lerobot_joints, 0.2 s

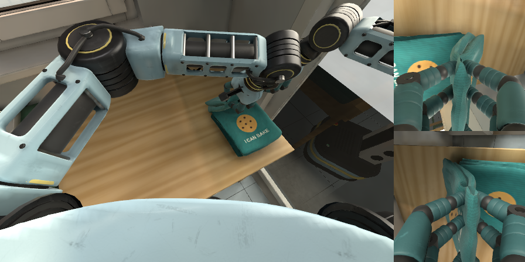R joints 102 62 -101 109 92 -66 -164, 521 -218 198, 29 23 -93, -80 -47 -37, 2, tips 18 3 127, 19 21 129, -19 20 131, -19 2 129. L joints 95 -9 -93 80 -105 95 118, 445 -110 190, 34 14 -93, 81 47 36, 1, tips 19 10 128, 19 -7 126, -19 -9 128, -19 11 128. Torso joints 659. Base. Camera 119 0 580, 47 2 -88, 3 -100 0
{"right_j1.pos": 102.2, "right_j2.pos": 61.9, "right_j3.pos": -101.3, "right_j4.pos": 108.5, "right_j5.pos": 91.7, "right_j6.pos": -66.2, "right_j7.pos": -164.2, "right_grip.pos": 2, "right_thumb_x.pos": 18.2, "right_thumb_y.pos": 3.2, "right_thumb_z.pos": 127.5, "right_index_x.pos": 18.6, "right_index_y.pos": 21.1, "right_index_z.pos": 129.0, "right_middle_x.pos": -18.6, "right_middle_y.pos": 19.7, "right_middle_z.pos": 131.2, "right_ring_x.pos": -18.6, "right_ring_y.pos": 1.9, "right_ring_z.pos": 129.1, "left_j1.pos": 94.7, "left_j2.pos": -9.3, "left_j3.pos": -92.6, "left_j4.pos": 80.1, "left_j5.pos": -105.0, "left_j6.pos": 95.4, "left_j7.pos": 118.3, "left_grip.pos": 1, "left_thumb_x.pos": 19.1, "left_thumb_y.pos": 10.2, "left_thumb_z.pos": 128.1, "left_index_x.pos": 18.6, "left_index_y.pos": -7.3, "left_index_z.pos": 126.1, "left_middle_x.pos": -18.6, "left_middle_y.pos": -8.8, "left_middle_z.pos": 127.6, "left_ring_x.pos": -18.6, "left_ring_y.pos": 11.5, "left_ring_z.pos": 128.5, "t1.pos": 658.9, "forward.pos": 0.0, "left.pos": 0.0, "turn_left.pos": 0.0}

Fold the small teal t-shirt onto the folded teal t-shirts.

{"right_j1.pos": 100.9, "right_j2.pos": 65.8, "right_j3.pos": -102.4, "right_j4.pos": 112.6, "right_j5.pos": 90.1, "right_j6.pos": -65.6, "right_j7.pos": -164.0, "right_grip.pos": 0, "right_thumb_x.pos": 18.2, "right_thumb_y.pos": 27.0, "right_thumb_z.pos": 108.1, "right_index_x.pos": 18.6, "right_index_y.pos": -18.2, "right_index_z.pos": 104.7, "right_middle_x.pos": -18.6, "right_middle_y.pos": -26.6, "right_middle_z.pos": 97.8, "right_ring_x.pos": -18.6, "right_ring_y.pos": 39.5, "right_ring_z.pos": 90.7, "left_j1.pos": 92.9, "left_j2.pos": -11.2, "left_j3.pos": -93.5, "left_j4.pos": 81.0, "left_j5.pos": -105.3, "left_j6.pos": 94.8, "left_j7.pos": 121.3, "left_grip.pos": 0, "left_thumb_x.pos": 18.6, "left_thumb_y.pos": -15.0, "left_thumb_z.pos": 112.4, "left_index_x.pos": 18.6, "left_index_y.pos": 25.0, "left_index_z.pos": 102.0, "left_middle_x.pos": -18.6, "left_middle_y.pos": 26.3, "left_middle_z.pos": 100.1, "left_ring_x.pos": -18.6, "left_ring_y.pos": -26.2, "left_ring_z.pos": 99.7, "t1.pos": 658.9, "forward.pos": -0.1, "left.pos": 0.0, "turn_left.pos": 0.0}
